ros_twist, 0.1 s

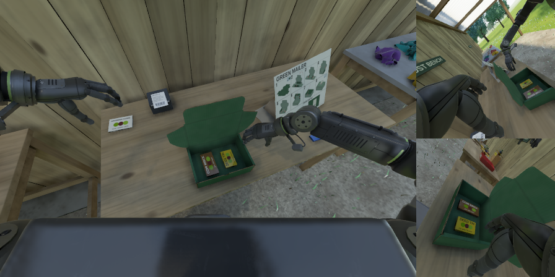R 420 -192 963, 8 -1 -100, 18 98 1, 75, tips 12 -5 104, 18 83 106, 3 82 105, -11 83 103, -23 82 89. L 378 268 1192, 15 -25 -96, -48 83 -29, 74, tips 13 4 104, 18 -83 106, 3 -83 105, -11 -83 102, -23 -82 89. Base. Head 0 58. Camera 121 0 1474, 53 0 -85, 0 -100 0

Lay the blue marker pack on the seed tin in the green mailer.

right_twist: {linear: {x: 0.070, y: -0.263, z: -0.006}, angular: {x: -0.03, y: -0.10, z: -0.71}}
right_gripper: {position: 0.074}
right_thumb: {thumb_x: 0.000, thumb_y: 0.000, thumb_z: 0.000}
right_index: {index_x: 0.000, index_y: 0.000, index_z: 0.000}
right_middle: {middle_x: 0.000, middle_y: 0.000, middle_z: 0.000}
right_ring: {ring_x: 0.000, ring_y: 0.000, ring_z: 0.000}
right_little: {little_x: 0.000, little_y: 0.000, little_z: 0.000}
left_twist: {linear: {x: 0.000, y: 0.000, z: 0.000}, angular: {x: 0.00, y: 0.00, z: 0.00}}
left_gripper: {position: 0.074}
left_thumb: {thumb_x: 0.000, thumb_y: 0.000, thumb_z: 0.000}
left_index: {index_x: 0.000, index_y: 0.000, index_z: 0.000}
left_middle: {middle_x: 0.000, middle_y: 0.000, middle_z: 0.000}
left_ring: {ring_x: 0.000, ring_y: 0.000, ring_z: 0.000}
left_little: {little_x: 0.000, little_y: 0.000, little_z: 0.000}
cmd_vel: {linear: {x: 0.000, y: 0.000}, angular: {z: 0.00}}
head: {pan: 0.00, tilt: 0.00}
